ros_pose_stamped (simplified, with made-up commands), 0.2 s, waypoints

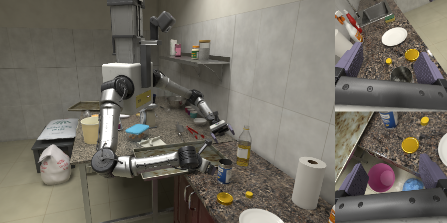R 505 -276 1041, 22 76 -61, 94 -33 -7, 94. L 565 35 1077, 47 -86 -19, -82 -34 -46, 94. Base. Camera 646 -1164 1569, -32 90 -29, 94 33 1
right_pose: {position: {x: 0.5046, y: -0.2764, z: 1.0414}, orientation: {x: -0.740, y: -0.506, z: -0.342, w: 0.280}}
right_gripper: {position: 0.0940}
left_pose: {position: {x: 0.5649, y: 0.0351, z: 1.0768}, orientation: {x: 0.549, y: -0.544, z: 0.608, w: 0.181}}
left_gripper: {position: 0.0940}
base: {forward: 0.0000, left: 0.0000, turn_left: 0.000}

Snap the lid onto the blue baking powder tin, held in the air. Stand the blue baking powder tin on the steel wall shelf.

right_pose: {position: {x: 0.5307, y: -0.2512, z: 1.0024}, orientation: {x: -0.734, y: -0.593, z: -0.257, w: 0.211}}
left_pose: {position: {x: 0.5626, y: 0.0500, z: 1.0254}, orientation: {x: 0.575, y: -0.510, z: 0.588, w: 0.252}}
